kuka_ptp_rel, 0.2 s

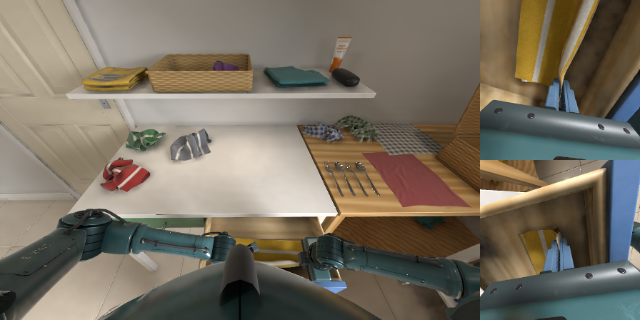R joints 30 55 -82 114 30 -65 -19, 298 -224 745, 15 0 -99, -99 -1 -15, 3. L joints 48 22 -104 103 35 -75 6, 301 44 744, 16 1 -99, -99 -2 -16, 6. Torso joints 470. Base. Head 0 43. Camera 112 0 1403, 73 0 -68, 0 -100 0

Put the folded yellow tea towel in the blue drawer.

R: PTP_REL {A1 -0.08, A2 0.00, A3 -0.05, A4 0.04, A5 -0.14, A6 0.02, A7 0.10}
R: GRIP(0.0)
L: PTP_REL {A1 -0.07, A2 0.02, A3 -0.05, A4 0.01, A5 -0.10, A6 0.03, A7 0.05}
L: GRIP(7.3)
